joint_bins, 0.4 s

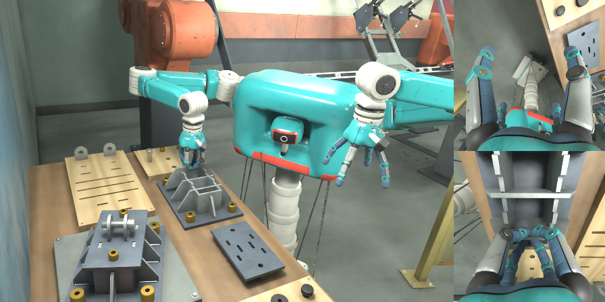R joints 80 64 -67 126 -85 90 -24, 367 -209 71, -1 0 -100, 22 -98 0, 5, tips 0 -9 123, 9 0 122, 0 10 123, -9 0 123. L joints 110 76 -80 105 -63 98 40, 420 287 242, 0 0 -100, 98 -22 0, 126, tips 0 73 123, 73 0 123, 0 -73 123, -73 0 123. Torso joints 400. Base. Camera 1209 378 616, -79 -43 -43, -51 86 7

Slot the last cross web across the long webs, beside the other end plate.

126 128 123 128 123 123 128 0 128 128 127 128 128 128 128 128 128 128 128 128 128 128 128 128 128 128 128 255 128 128 128 128 128 128 128 128 128 128 128 128 128 128 128 128
